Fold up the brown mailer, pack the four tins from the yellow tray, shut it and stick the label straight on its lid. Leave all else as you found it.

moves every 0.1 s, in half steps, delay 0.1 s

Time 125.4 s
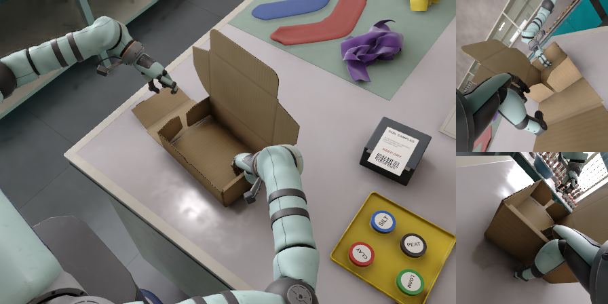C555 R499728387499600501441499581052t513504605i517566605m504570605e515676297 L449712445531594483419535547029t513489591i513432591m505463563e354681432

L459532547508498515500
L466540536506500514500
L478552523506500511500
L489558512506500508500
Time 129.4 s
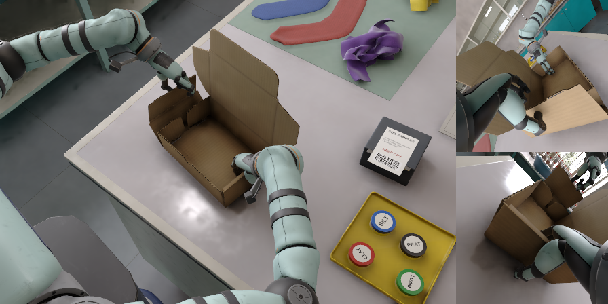C555 R500728387499600501441499581052t513504605i517567605m504570605e515676297 L460699433519598490414522546028t512488590i513432591m505463563e364671436

L444460551495494490500t501500500
L442460550496496493500
L448462544496496493500t501501500
L468478525
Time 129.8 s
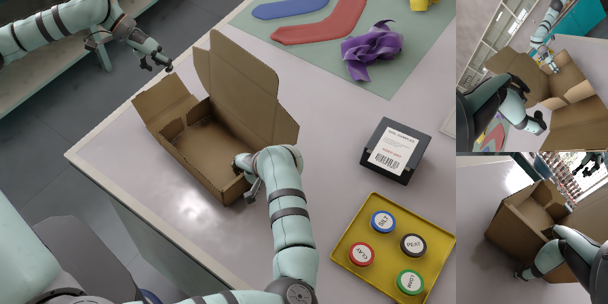C555 R499728387499600501441499581052t513504605i517566605m504570605e515676297 L448690444527596487414529542028t513488590i513432591m505463563e352667436

L490492507
hold
hold
hold
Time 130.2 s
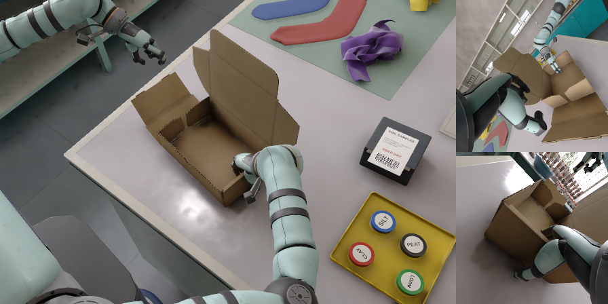C555 R499728387499600501441499581052t513504605i517566605m504570605e515676297 L445688446528595487414531541028t513489590i513432591m505463563e349666436

hold
Lt500500501i500499502
Lt501504506i500495508m500499509
Lt502510512i502487513m499488529
Lt499517511i503484510m498463539
Lt500517507i504488505m499452531
Lt501511502i503495501m500464513
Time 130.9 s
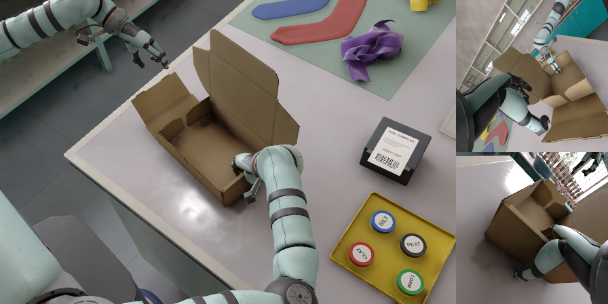C555 R499728387499600501441499581052t513504605i517566605m504569605e515676297 L445688446528595487414531541052t514499602i514418604m504452592e349666436

Lt499504500i502497500m500479502
Lt499502499m500490499
hold
L493500504500498500500t499495501i500507501m500507500
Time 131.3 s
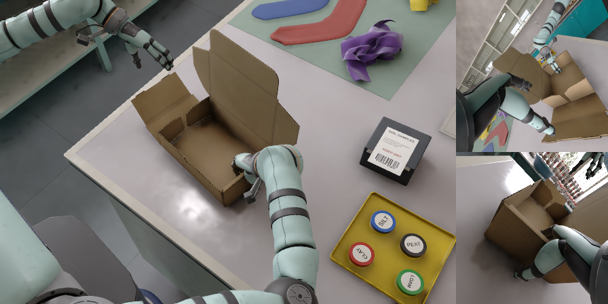C555 R499728387499600501441499581052t513504605i517566605m504570605e515676297 L445688446528595487414531541081t514510604i517411604m504412606e349666436

L482506513499492499500t499489501i500512501m500512500
L474510519498488496500t499484501i500511500m500512500e467498494
L472510521498486496500t500488500m500510500
L472508521498486496500t500495500i500500499m500505500
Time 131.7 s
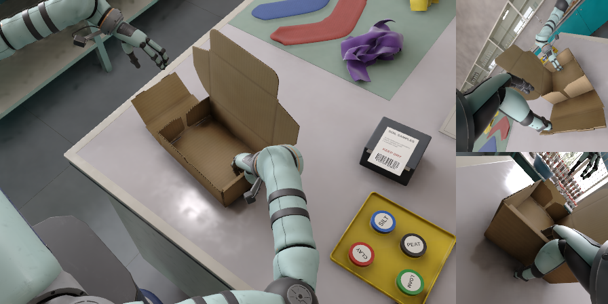C555 R499728387499600501441499581052t513504605i517566605m504569605e515676297 L442690449530595488413532536065t513500605i517424606m504422605e344666435

L472508521498486496500i500499500m500501500
L474510519498486496500t500493500i500505500m500502500
L474510519498486496500t500499500i500502500
L479506516500490497500t500495500i500502500
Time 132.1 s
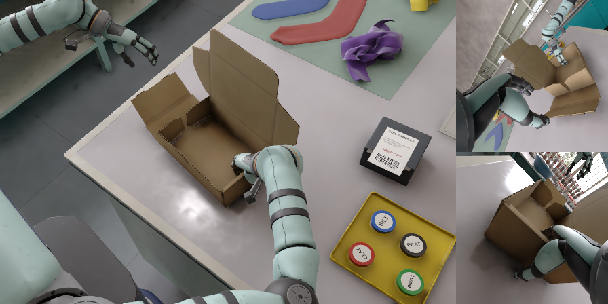C555 R499728387499600501441499581052t513504605i517566605m504569605e515676297 L436692454534593490410536526055t513493605i517425605m504426605e337666433

L490502507t500502500i500501500
hold
L501498499500500500500
hold
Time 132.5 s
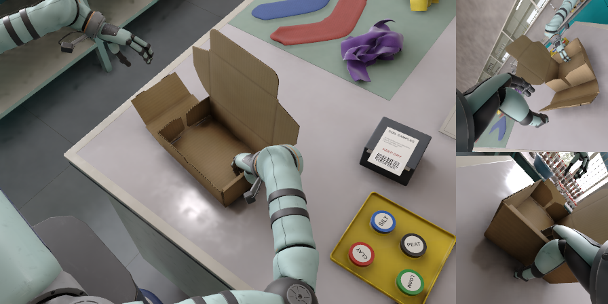C555 R499728387499600501441499581052t513504605i517566605m504569605e515676297 L433693456536593492410537522052t513492605i517428605m504428605e334666432

L494516500
L487550505499498499500
L483572506499496499500
L483576503
